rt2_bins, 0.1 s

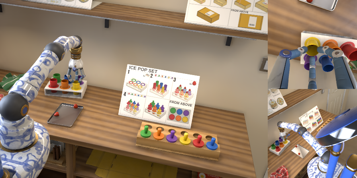R 695 8 111, 1 1 -100, 21 98 1, 30, tips 0 -24 146, 20 12 146, -19 11 146. Base. Camera -800 -649 957, 86 17 -48, 23 -97 8

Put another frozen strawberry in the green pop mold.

0 122 128 132 128 128 129 196 128 128 128 128 128 128 128 128 128 128 128 128
